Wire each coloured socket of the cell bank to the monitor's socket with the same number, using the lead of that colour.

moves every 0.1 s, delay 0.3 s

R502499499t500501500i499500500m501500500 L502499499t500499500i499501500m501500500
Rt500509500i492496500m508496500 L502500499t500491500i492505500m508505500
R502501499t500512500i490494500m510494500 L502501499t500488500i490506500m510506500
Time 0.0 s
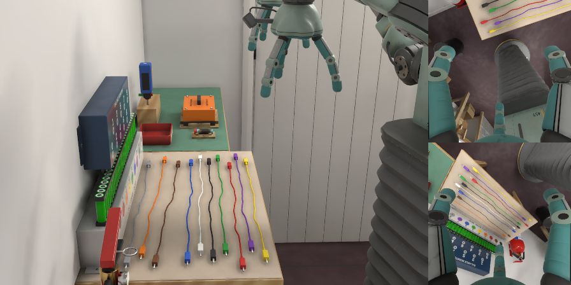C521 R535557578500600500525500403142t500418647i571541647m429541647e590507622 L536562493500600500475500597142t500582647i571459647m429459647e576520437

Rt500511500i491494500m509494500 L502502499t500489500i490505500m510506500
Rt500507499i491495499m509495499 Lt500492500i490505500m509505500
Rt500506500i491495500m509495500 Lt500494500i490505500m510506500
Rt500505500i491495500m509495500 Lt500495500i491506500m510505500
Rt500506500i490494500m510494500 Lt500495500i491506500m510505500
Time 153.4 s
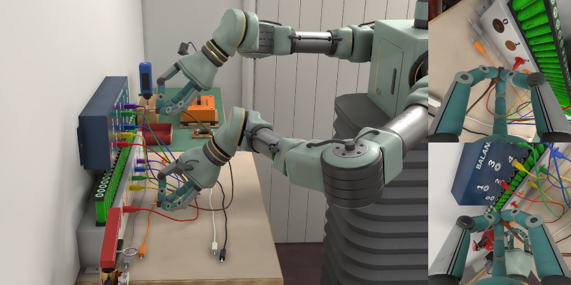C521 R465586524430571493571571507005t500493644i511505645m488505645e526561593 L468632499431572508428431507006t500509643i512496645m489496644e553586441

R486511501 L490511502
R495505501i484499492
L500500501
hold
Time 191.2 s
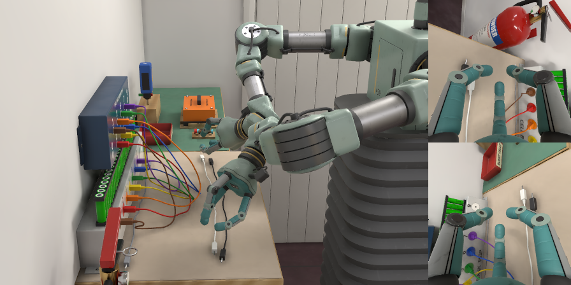C521 R491639600437545563532589468026t500478647i518510647m482511647e526573619 L495639489446555436465416458027t500521647i518489647m481489647e538583462

R433502499 L434503499e491504526
R434499498 L435500499
R438498498 L438498499
R446497498 L446497499
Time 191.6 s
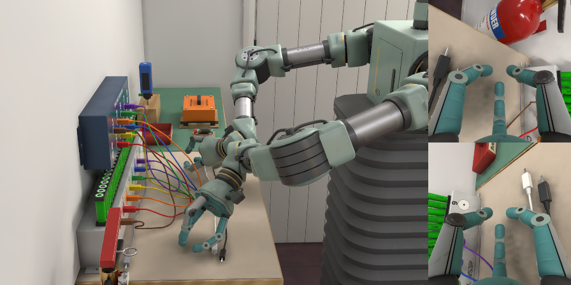C521 R475648600438545564532589468026t500478647i518510647m482511647e528585619 L478648488447555435465416458027t500521647i518489647m481489647e537589468

R456498498 L457498499
R469500499 L471501499
R482503501 L483504499
R493505502499500500500 L494506499501500500500
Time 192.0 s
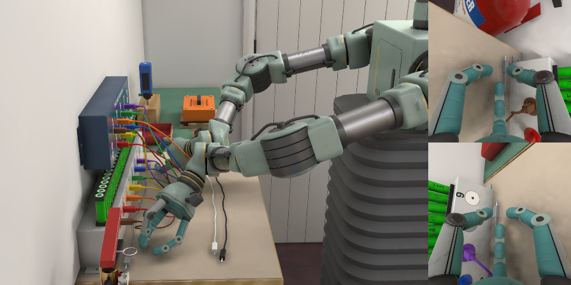C521 R455649600438545564532589468027t500478647i518510647m482511647e528588611 L458649487447555435465416458027t500521647i518489647m481489647e534589479

R500506503498502499500m500499500 L501506498502499500500
R504503503496503498500 L506504498503497499500
R507501503495504497500 L508501498503496498500
R509499503495504496500 L509499498504496498500m501500500
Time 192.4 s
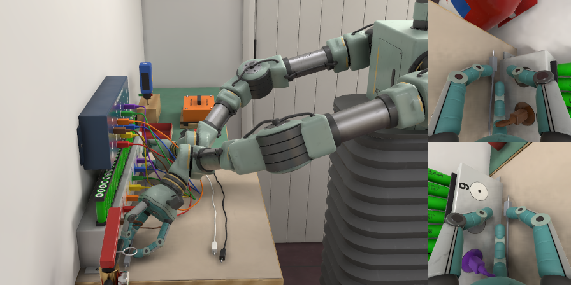C521 R448651600438545564532589468027t500478647i518510647m482511647e528590607 L452651486447555436465417458027t500521647i518489647m481489647e533591482

R509498503495504496500 L510499499504496498500
R509498503495504496500 L510499499504496498500
R510498503495504496500i501502501 L510499499503496497500
R510498504495504496500 L510498498503496497500i501498501m501498500
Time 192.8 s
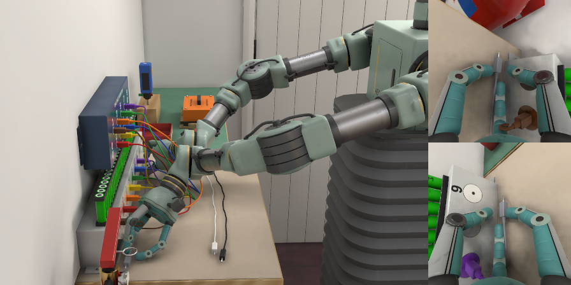C521 R450652601442551564534586462026t500479647i518510646m481510647e528589609 L454652486451559436465419453026t500521647i518490646m481490647e533590481

R510498504495504496500m500501500 L510498498504496497500
R509499503495504496500i501502500 L510498498504496498500
R509499503495504496500 L510499499504496498500i502497501
R510499503494504496500m501502500 L510499499503496498500m500498500
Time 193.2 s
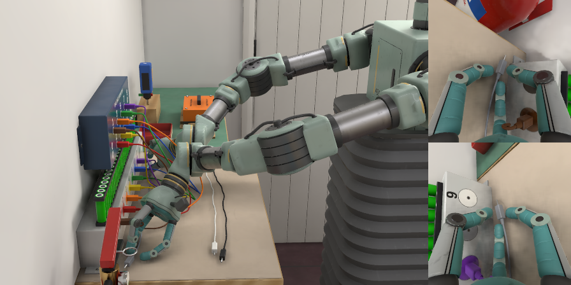C521 R453652601447556563536583456026t500479647i518510647m481510647e528587611 L457652485455562436465422448026t500521647i518491646m482491647e534590479

R510498503494505496500i502503501 L511499499503495497500m500497500
R510498503494505497500 L511499499504495497500
R509498503495504497500i502504501 L511499499504496497500
R510498503495504496500m501503500 L510499498504496498500i502497501
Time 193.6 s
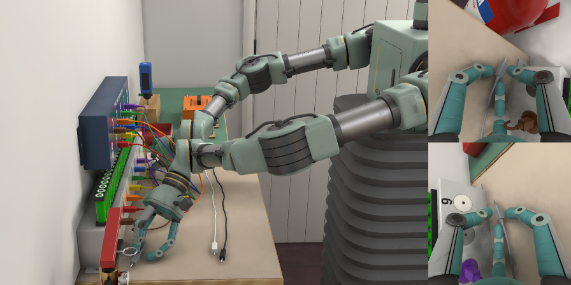C521 R455652602453562562537578450026t500479647i517509646m481509647e527586614 L460652485460566437465425444026t500521647i518491646m482490646e534589478

R510498502495504496500 L510499498504496498500i502496501
R510499502495504496500i503504502m501503500 L510499498504496497500
R509499502495504497500 L510499499503496497500i502496502
R507499501496503497500 L508499500502497498500
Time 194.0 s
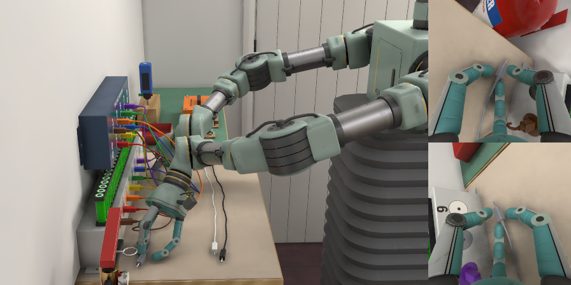C521 R458652603458568561537574444026t500479647i518510646m482510646e527585616 L463652485465570438466429439026t500521647i518490646m481490646e534589476

Li503497502
Lm500498501
R502500501500500500500i503503501 L502500500
hold
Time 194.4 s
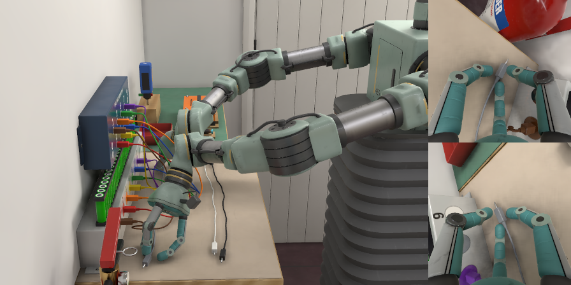C521 R460652603463572559538569439026t500479647i518511647m482511646e527584617 L465652484469573439467432435026t500521647i518490647m482489646e534588475

Rm500501501 Li503496501
hold
hold
R503500501499501499500 L503500500501499499500
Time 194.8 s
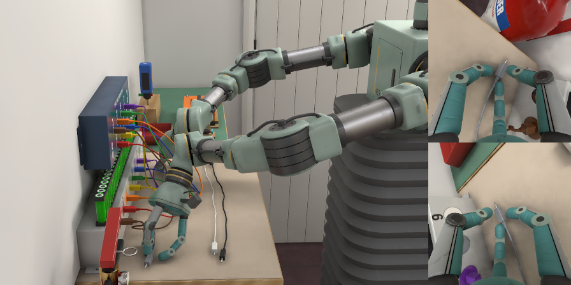C521 R460652603464572559538569438027t500479647i518511646m482511646e527584617 L465652484469573439467432435026t500521647i518490647m482489647e534588475

R504499501498502498500m499501500 L505500499502498499500i503497501
R502499501 L503499499
R498498501 L499499499
L497499500
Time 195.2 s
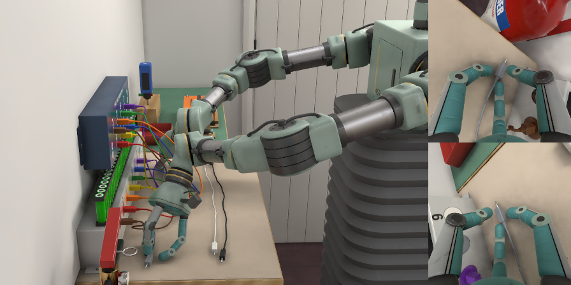C521 R461652603464573558538569438027t500479647i519511646m482511647e527584618 L465652484470573439467432434027t500521647i518489647m482489647e534588475

hold
Rm500499500 Lm499500500
R500499500i500501501 L500500500500500500500i500498500
hold
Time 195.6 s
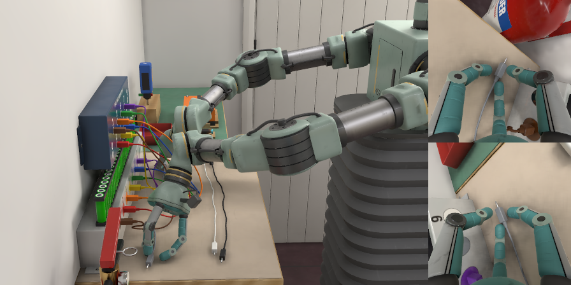C521 R460651603466574558538567436028t500479647i520512647m482512647e527584617 L465651484471574440468433433028t500521647i520488647m482488647e534588476

Ri499501501 Li499498500m499501500
hold
Ri499501500 Li498498501
R501499501499502500500i498501500 L501499500500499500500
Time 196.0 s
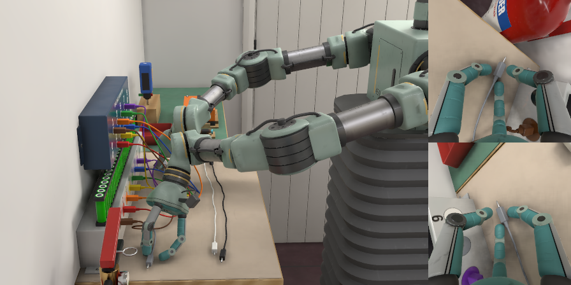C521 R460651603466574558538567436028t500479647i520511648m482511646e527584617 L465652484471575440468433433028t500521647i520489647m481489647e534588476

R501499501499503500500 L500499500500497500500
R500499501500505500500 L500499500500496500500i499498500
R500499500500505500500i499502500 L500499500500496501500i499498500
R500498500500506500500 L500499500500496501500
R501498501500506501500 L500499499500495500500i499498500
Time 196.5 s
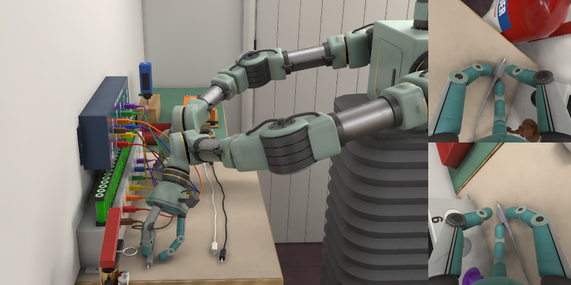C521 R460652604468574559536567435026t500479647i518510647m482511646e527584616 L465652484473575439469433432027t500521647i519489647m481489647e534588477

R501498500500506501500i500502500 L500498499500495500500
R501498500500505500500m499500501 L500498500500495500500
R500498500499505500500i500501500m498500501 L500498500500495500500
R500498500499505500500 L500498500500495500500
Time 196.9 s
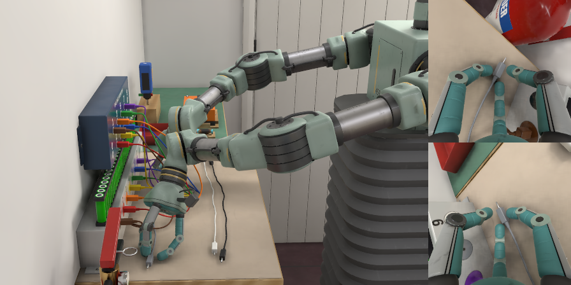C521 R460652604471574561532567433026t500479647i518511647m482511646e527585613 L464652484476575438472433431027t500521647i518489647m482489646e533588480

R501498500500506500500i501501500 L500498500500495500500
R501498500500506500500m498500500 L500498500500495501500
R501498500500506500500 L500498500501495501500i500499500
R501498502500505500500m498500500 L500498497501496500500
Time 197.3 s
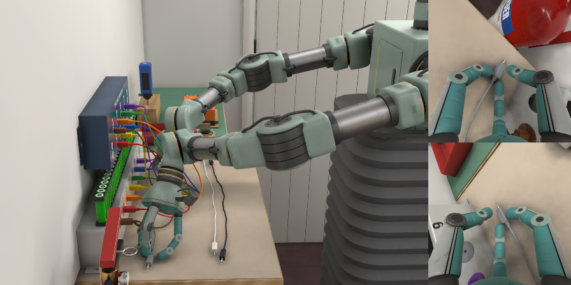C521 R459652604475574562528567431026t500479647i518511647m482510647e527585610 L464652484480574436476433430027t500521647i518489647m482489646e533589483

R501498504500504500500 L501499493501497500500
R501499506t500506500i497498500m504497500 L501500491t500495500i496502500m503503500
R501501505 L501502492i497503500
R501502504i496498500 L501503495t500495500i497503500m503503500
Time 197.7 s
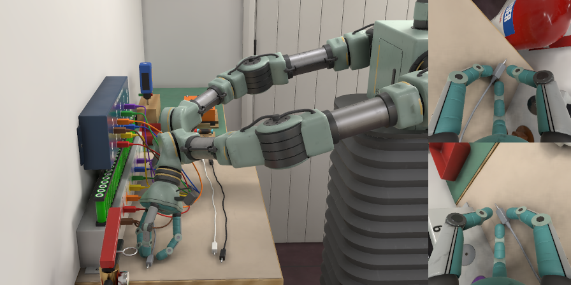C521 R459652604478574563525567430026t500479647i518511646m482510647e527586607 L464652483482575436479433428026t500521647i518489646m483489646e532589484

Rt500502499i498499499m503499499 Lt500498499i497502499m503502499
R502501502t500506497i494497497m507496497 Lt500494497i493504497m507504497
Rt500501500i499500501m500500501 Lt500491495i488506494m512506494
Rt500503501i502502501m499501501 Lt500494498i491504496m509504496
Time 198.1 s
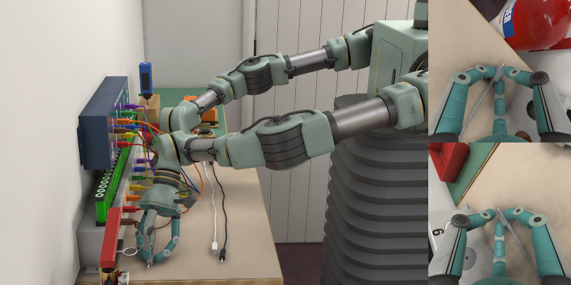C521 R459652605478574564524567430016t500484647i514508646m486507646e527587606 L464653482482575436479433428015t500516646i514493646m486493646e533589484

Rm498502501 Lt500495499i489504495m510505495
Rt500500501i500501501m501501500 Lt500497499i489504494m511504494
Rt500503498i495498499m506498498 Lt500496498i488504494m512505494
Rt500506496i490495496m511495495
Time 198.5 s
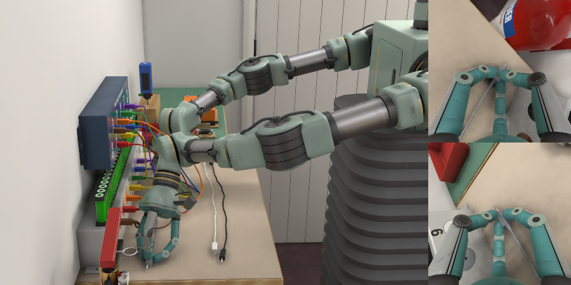C521 R459653605478574564524567430012t500488647i514507645m487506646e527587607 L464653482482575436480434428007t500509643i512496645m488495645e533589484

Rt500510495i486493493m514493493 L501498499500499500500
Rt500507496
hold
R502497502 L502497499
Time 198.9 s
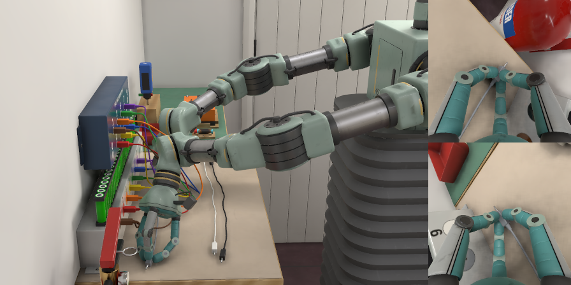C521 R459653605478574563524567430006t500493644i513505645m489504645e527587606 L464653482482575436480434428006t500508643i512496645m488496645e533589484

R502494501 L502493499
R502490500 L502489501t500497499
R503485496 L502484504
R503484495 L502483506
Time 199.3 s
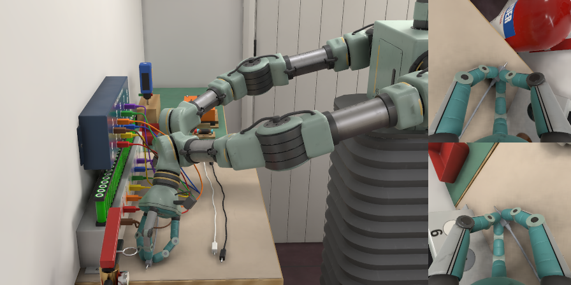C521 R459652605478574564524567430004t500494643i512504645m489504645e527587607 L464653482482575436480434428005t500507643i512496645m489496645e533589484

R503487495 Lt500497499e497492506
Rm513495493 Li487504494
hold
Lm512505494
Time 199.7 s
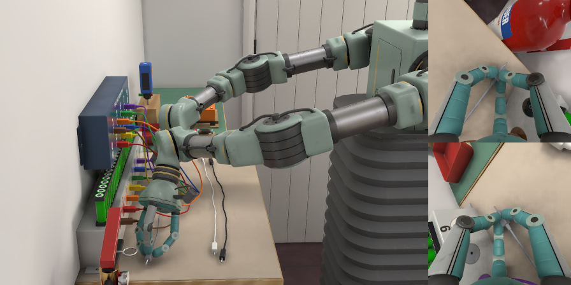C521 R459649604479574564524567430004t500494643i513504645m489504645e527584607 L464649483482575436480433428005t500507643i512496645m489496645e532587483

L502497501
L503497501
R508497500500499500500 L508496501500501500500t500496498
R514497500500498500500e500495513 L514496502500503500500
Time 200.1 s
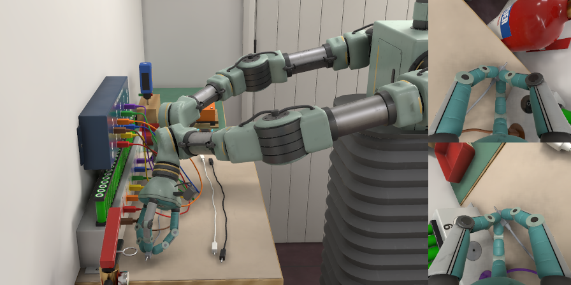C521 R459648604479574564524567430004t500494643i513504645m489504645e527584607 L464649483482575436480433428005t500507643i512497645m489496645e532586483

R525496501500495501500 L524495502500505500500
R535495501500492501500 L534495502500507501500
R547494502500490500500 L546495502500510501500
R556493502500488500500 L555494503500512501500
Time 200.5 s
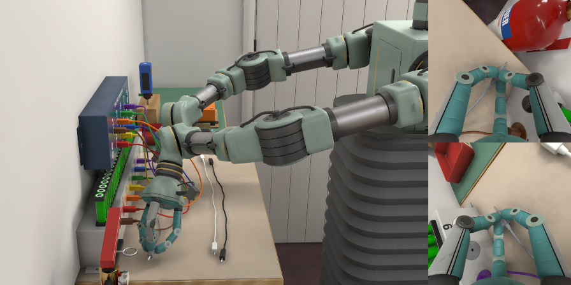C521 R462648604477574563525567431004t500494643i513504645m489504645e527582612 L467648484481575436478433429005t500507643i512497645m489496645e533585479

R563493501500486500500 L562493505499514500500
R567493500501484500500 L566491507499515500500
R563490500501482500500 L562487514499518500500
R554488501501480500500 L554481522499520500500
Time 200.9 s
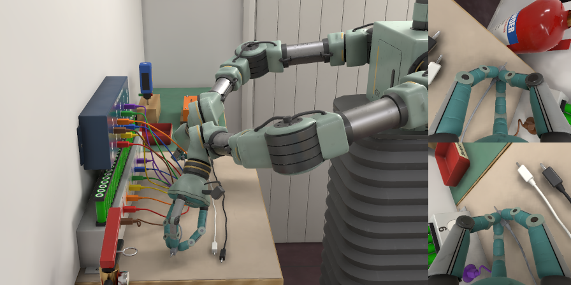C521 R478646604468574560534568434004t500494643i513504645m489504645e528577627 L482646485471574439470433432005t500507643i512497645m489496645e537583464

R534485503501479501500 L534472533499521500500
R513483504501478501500 L513466542499521500500
R495483505500479501500 L495461549499521500500
R485482504500480500500 L485460552499520500500
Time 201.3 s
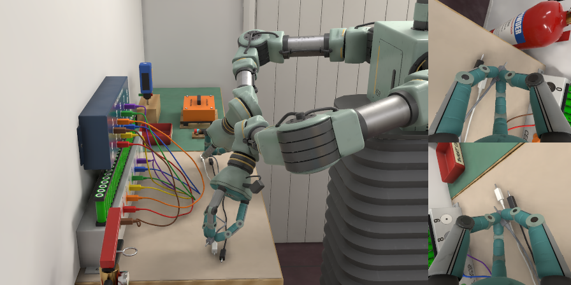C521 R496643604455573552547569444004t500494643i513504645m489504645e530572637 L500641491458573446457432441005t500507643i512497645m489496645e539577457

R482482504501481501500 L482460552500519501500
R482481503501481501500 L482460552500519501500
R484481501501481501500 L483460552500519501500
R484481500500481501500 L484460552500519501500
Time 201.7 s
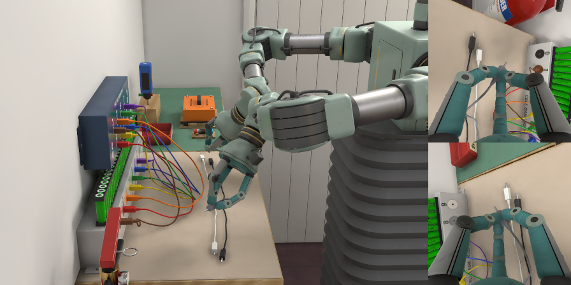C521 R491637605442572539559569459004t500494643i513504645m489504645e534572647 L495627510445573458443431455005t500507643i512497645m489496645e535570465

R485482500501480501500 L485460553500519501500
R486483500501480501500 L486461553500519501500e492500528
R487483499501481502500 L487462554500519501500e492502529
R487483498500481502500 L487463554499518501500e493504530
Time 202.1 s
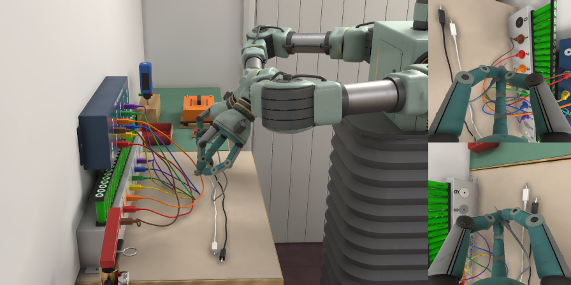C521 R486632605436571527565570471004t500494643i513504645m489504645e538572655 L490616525438572469436431466005t500507643i512497645m489496645e532565474

R487484497500481501500 L487464554499518502500
R487486497500481501500 L486465554500519502500
R486488497501481501500 L485467555500519502500
R485491496501481501500 L483469555500519501500
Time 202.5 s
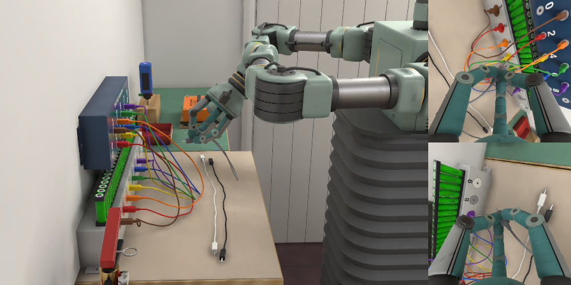C521 R481627604430570513569571486004t500494643i513504645m489504645e542570662 L485604544432571482431430481005t500507643i512497645m489496645e529565484

R481497495501481501500 L478476555500518501500
R476504493500482501500 L471484553500518501500
R469515493500486501500 L462500542500514501500
R464525492500491501500 L455516528500509501500
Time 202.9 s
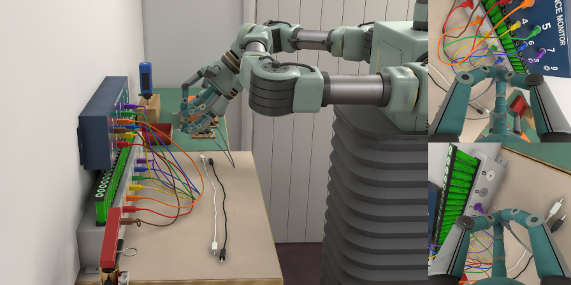C521 R476624603428570498570572502004t500494643i513504645m489504645e546570667 L478594563429571497429429496005t500507643i512497645m489496645e528565496

R463531492 L454528513500505501500
R466532492 L457531505
R472527494 L466527500
R479520496 L474522500
